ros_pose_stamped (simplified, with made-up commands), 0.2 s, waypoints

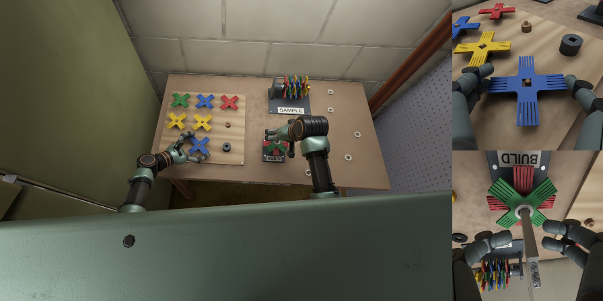R 480 -234 97, 39 10 -92, 2 99 12, 34, tips 0 -27 129, 12 25 131, -12 24 130. L 500 85 27, 54 -70 -46, -82 -57 -9, 94, tips 0 57 145, 12 -51 147, -12 -58 146. Base. Head -4 66. Camera 112 -4 809, 41 -3 -91, -7 -100 0
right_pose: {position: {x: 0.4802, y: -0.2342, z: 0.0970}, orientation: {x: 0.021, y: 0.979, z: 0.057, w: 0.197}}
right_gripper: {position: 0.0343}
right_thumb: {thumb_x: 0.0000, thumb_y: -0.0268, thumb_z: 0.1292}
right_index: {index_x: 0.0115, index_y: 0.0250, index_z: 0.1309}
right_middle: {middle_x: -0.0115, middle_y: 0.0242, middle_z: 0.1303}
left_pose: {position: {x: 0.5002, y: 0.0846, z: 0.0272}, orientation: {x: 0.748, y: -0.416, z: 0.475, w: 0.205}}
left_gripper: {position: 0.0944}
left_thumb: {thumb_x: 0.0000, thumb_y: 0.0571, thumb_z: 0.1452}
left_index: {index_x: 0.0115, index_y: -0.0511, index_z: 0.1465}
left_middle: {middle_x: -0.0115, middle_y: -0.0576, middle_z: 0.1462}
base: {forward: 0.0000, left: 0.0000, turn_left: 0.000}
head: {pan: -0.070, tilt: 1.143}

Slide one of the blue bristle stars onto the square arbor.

right_pose: {position: {x: 0.4809, y: -0.2345, z: 0.1308}, orientation: {x: -0.056, y: 0.977, z: 0.072, w: 0.191}}
right_gripper: {position: 0.0357}
right_thumb: {thumb_x: 0.0000, thumb_y: -0.0270, thumb_z: 0.1296}
right_index: {index_x: 0.0115, index_y: 0.0251, index_z: 0.1311}
right_middle: {middle_x: -0.0115, middle_y: 0.0254, middle_z: 0.1302}
left_pose: {position: {x: 0.5001, y: 0.0846, z: 0.0271}, orientation: {x: 0.748, y: -0.416, z: 0.475, w: 0.204}}
left_gripper: {position: 0.0830}
left_thumb: {thumb_x: 0.0000, thumb_y: 0.0554, thumb_z: 0.1467}
left_index: {index_x: 0.0115, index_y: -0.0517, index_z: 0.1475}
left_middle: {middle_x: -0.0115, middle_y: -0.0527, middle_z: 0.1472}
base: {forward: 0.0000, left: -0.0001, turn_left: 0.000}
head: {pan: -0.067, tilt: 1.143}
